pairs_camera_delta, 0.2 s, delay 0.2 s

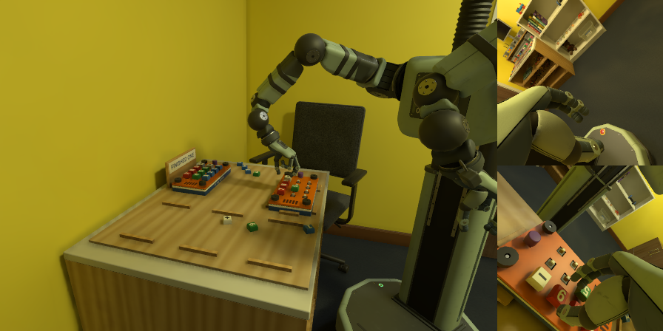R 126 24 975, -1 94 33, 94 12 -33, 33, tips 13 16 104, 20 62 106, 5 62 105, -8 34 54. L 423 113 525, -1 94 33, -100 -1 2, 35, tips 12 -15 104, 20 -63 105, 6 -63 105, -9 -34 56. Base. Camera 433, 0 -94 -33

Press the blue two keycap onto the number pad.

R: position x=-38 y=-15 z=+61 rotation rx=+0.1 ry=+33.2 rz=+11.5 grip=-1 thumb thumb_x=+0 thumb_y=+0 thumb_z=+0 index index_x=+0 index_y=+0 index_z=+0 middle middle_x=+0 middle_y=+0 middle_z=+0 ring ring_x=+0 ring_y=+0 ring_z=+0 | L: position x=-1 y=-1 z=+1 grip=+1 thumb thumb_x=+0 thumb_y=+0 thumb_z=+0 index index_x=+0 index_y=+0 index_z=+0 middle middle_x=+0 middle_y=+0 middle_z=+0 ring ring_x=+0 ring_y=+0 ring_z=+0 | base forward=+0 left=+0 turn_left=+0.0
